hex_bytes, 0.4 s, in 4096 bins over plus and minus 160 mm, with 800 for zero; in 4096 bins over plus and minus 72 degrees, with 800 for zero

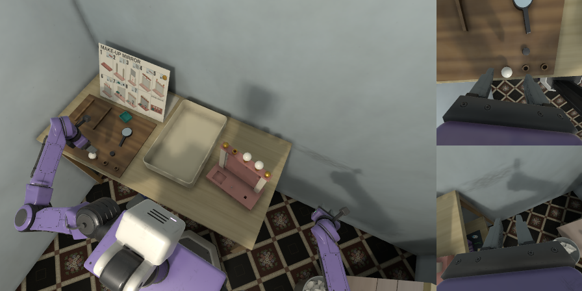R 503 1009 207, 45 71 55, 77 1 -64, 30. L -560 1021 494, 3 99 11, 76 5 -65, 65. Base. Camera 1935, 4 89 45, 100 -4 0

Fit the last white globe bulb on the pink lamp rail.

800800800800800800AF87747C58B17E07A47B6500800800800
